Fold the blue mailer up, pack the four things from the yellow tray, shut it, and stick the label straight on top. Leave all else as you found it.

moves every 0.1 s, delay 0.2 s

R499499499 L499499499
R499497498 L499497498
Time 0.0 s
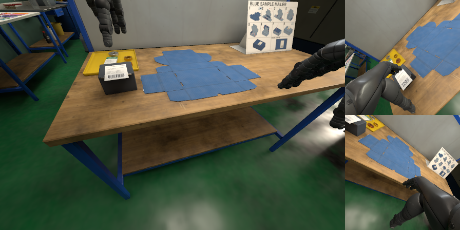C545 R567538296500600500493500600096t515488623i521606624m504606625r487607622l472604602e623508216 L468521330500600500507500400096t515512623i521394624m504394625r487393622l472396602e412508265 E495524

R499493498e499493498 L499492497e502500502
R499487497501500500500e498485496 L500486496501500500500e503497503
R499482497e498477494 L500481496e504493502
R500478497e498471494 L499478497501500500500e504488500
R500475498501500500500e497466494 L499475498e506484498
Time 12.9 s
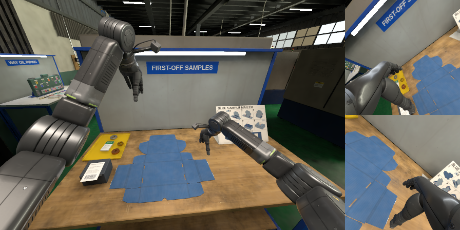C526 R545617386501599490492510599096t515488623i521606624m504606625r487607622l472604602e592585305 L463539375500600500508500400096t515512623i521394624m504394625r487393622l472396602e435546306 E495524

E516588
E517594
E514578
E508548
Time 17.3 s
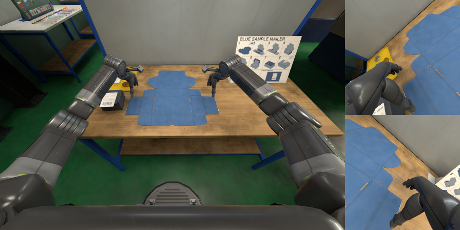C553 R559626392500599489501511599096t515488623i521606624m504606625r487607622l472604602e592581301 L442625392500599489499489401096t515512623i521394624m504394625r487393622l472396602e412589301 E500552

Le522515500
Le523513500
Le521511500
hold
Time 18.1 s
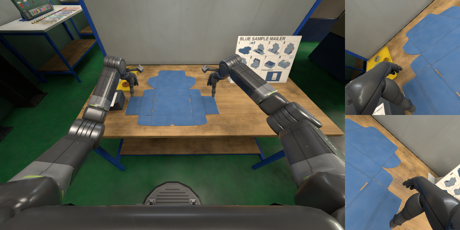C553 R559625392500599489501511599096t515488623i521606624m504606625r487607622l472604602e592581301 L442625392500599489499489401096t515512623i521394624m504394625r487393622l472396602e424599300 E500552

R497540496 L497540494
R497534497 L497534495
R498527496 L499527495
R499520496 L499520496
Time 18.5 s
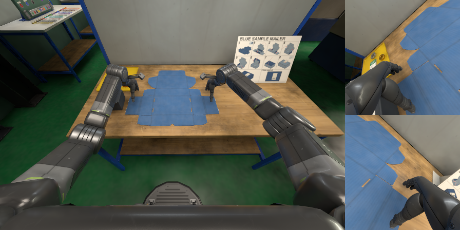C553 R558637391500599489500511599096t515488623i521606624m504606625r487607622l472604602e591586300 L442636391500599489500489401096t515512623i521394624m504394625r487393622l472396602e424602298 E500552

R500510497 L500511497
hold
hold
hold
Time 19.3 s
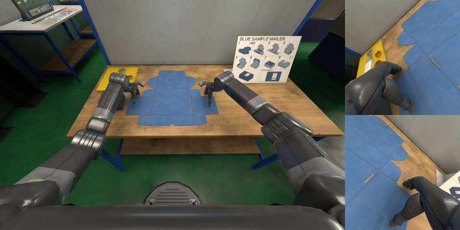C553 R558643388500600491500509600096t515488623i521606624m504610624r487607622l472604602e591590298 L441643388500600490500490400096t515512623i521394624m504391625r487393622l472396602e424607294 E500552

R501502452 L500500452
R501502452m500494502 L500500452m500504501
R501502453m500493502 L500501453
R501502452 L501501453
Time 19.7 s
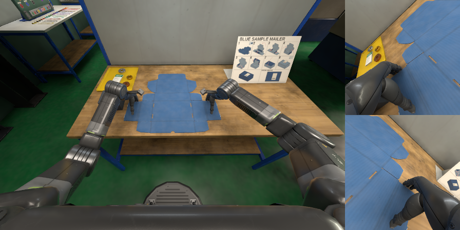C553 R558643375500600492500508600096t515488623i521606624m504610625r487607622l472604602e602592289 L441643374500600491500491400096t515512623i521394624m504393625r487393622l472396602e418615283 E500552

R501502452m501493501e524497476 L501501453m500503501
R501502452m501493501 L500501453
R501502452 L500501453
R500502454m500494501 L500501455
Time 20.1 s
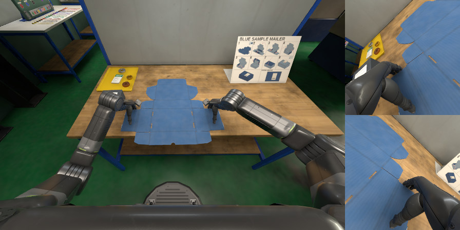C553 R558643356500600492500508600096t515488623i521606624m504607625r487607622l472604602e612592279 L441643355500600491500491400096t515512623i521394624m504393625r487393622l472396602e412621270 E500552

R500502468 L500501469m500504501
L500501485
hold
hold
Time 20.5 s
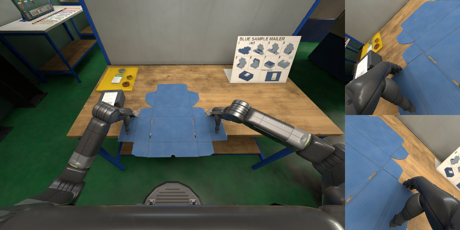C553 R558643343500600492500508600096t515488623i521606624m504606625r487607622l472604602e618591271 L442643342500600491500491400096t515512623i521394624m504393625r487393622l472396602e408625259 E500552

hold
R500491506497503507500m499497501 L505492501501504501500
R500481513496507514500 L510483501503508503500
R501476519496509518500m499500500 L515480498505513505500m501501500
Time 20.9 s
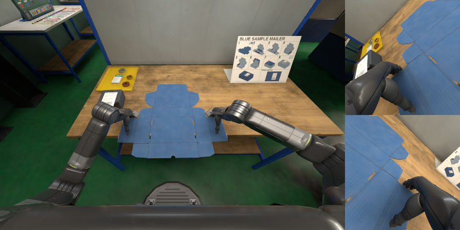C553 R558643342500600491500509600096t515488623i521606624m504605625r487607622l472604602e619591270 L442643341500600491500491400096t515512623i521394624m504394625r487393622l472396602e407625258 E500552

R500480518497509519500m500504499 L518486492506515506500m500498499
R500485516497509518500 L520492487507517506500
R500488515497510518500 L520495484508517506500
R500490516497510518500 L520497483508517506500m500499500
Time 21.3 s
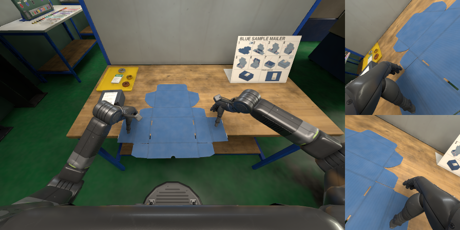C553 R557635348475596488508515599096t515488623i521606624m503604626r487607622l472604602e619589270 L447637339492600498483497401096t515512623i521394624m504395626r487393622l472396602e406624260 E500552

R499491516498510519500 L519497483508517506500
R499491515498510518500 L519497484508517506500
R499490515498510518500 L519497484508518506500
R499490515497509518500e499501500 L520498484508518506500
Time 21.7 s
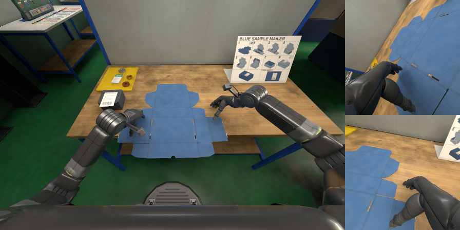C553 R556632354454588489516521597096t515488623i521606624m504606625r487607622l472604602e619590270 L454636335486598510464504407096t515512623i521394624m504394625r487393622l472396602e404623256 E500552

R499491515497509519500 L520498483508518506500
R499492515497510518500 L520499483508517506500
R498493515498510518500 L519499484508517506500
R498494516498510518500 L518500485508517506500
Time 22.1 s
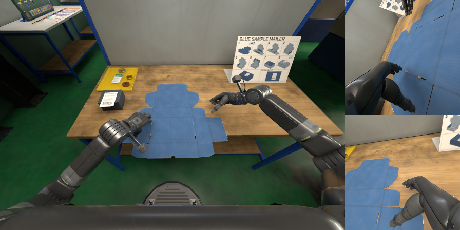C553 R555628361430571494522530593096t515488623i521606624m504606625r487607622l472604602e618591270 L463635328481594527439510421096t515512623i521394624m504394625r487393622l472396602e401623253 E500552

R498495516497509518500 L518501485508518506500
R498496516497509518500 L519502485508518506500
R498497515497510518500 L519502485508518506500
R498498515498510518500 L519503486508517506500
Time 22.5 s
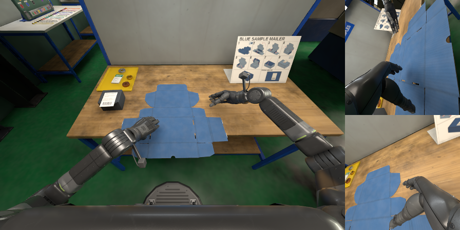C553 R554625368415552501525539588096t515488623i521606624m504606625r487607622l472604602e616595271 L470635323481589542422512439096t515512623i521394624m504394625r487393622l472396602e398622250 E500552

R498498516498510518500 L518503486508517507500
R497499516497509518500 L518504486508517507500
R497499516497510519500 L518504486508518506500
R497499516497510519500 L518505486508518506500
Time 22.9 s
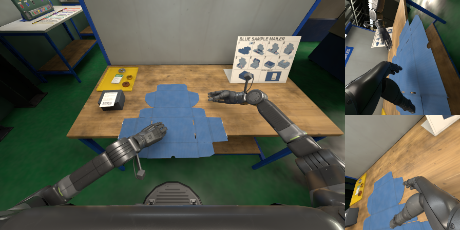C553 R553623374405530512526548584096t515488623i521606624m504606625r487607622l472604602e612600271 L478636318485582555409510460096t515512623i521394624m504394625r487393622l472396602e396621249 E500552

R496500515497510518500 L518505487508518506500
R496498516498510518500 L518505487508518506500
R496500516497510518500 L517506488507517506500
R496502515497509518500 L512512491505512504500
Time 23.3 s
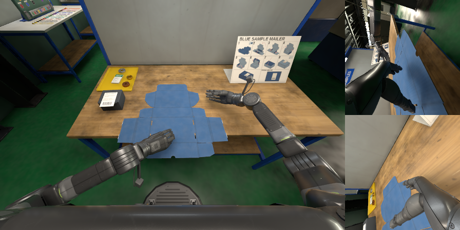C553 R552622381403506524523558578096t515488623i521606624m504606625r487607622l472604602e607605272 L485638313493574567401505484096t515512623i521394624m504394625r487393622l472396602e395619250 E500552

R495505514497509518500 L507519494503507503500
R495508513497510518500 L502526497501503501500
R496508511498510517500 L501526499
R497505507499506511500 L499519499
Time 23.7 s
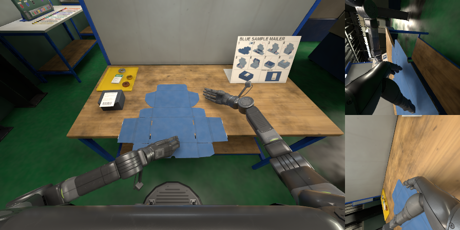C553 R551623387407487534518565574096t515488623i521606624m504606625r487607622l472604602e599611273 L490642310499570572400500498096t515512623i521394624m504394625r487393622l472396602e394619251 E500552

R498502503499503505500
R500499501
hold
Li501501500
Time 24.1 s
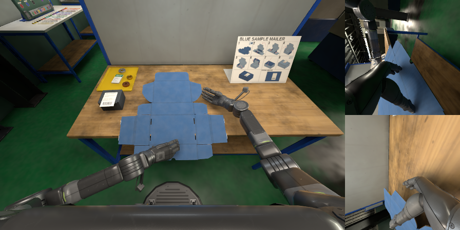C553 R550624390414473543513569571096t515488623i521606624m504606625r487607622l472604602e593616274 L490649310500570572400500500096t515512623i521394624m504394625r487393622l472396602e395620248 E500552

hold
hold
R500499501 Li501501501
Li501502501
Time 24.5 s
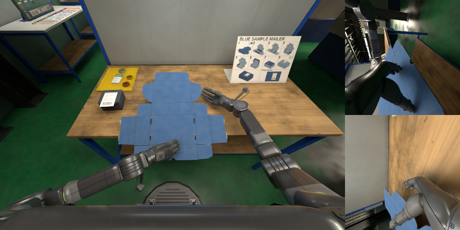C553 R550624390414473543514569571096t515488623i521606624m504606625r487607622l472604602e593616273 L490649310500570572400500499096t515512623i521393624m504394625r487393622l472396602e394619248 E500552

hold
hold
R490502498500492503500
R480505496500485505500 Li501502501
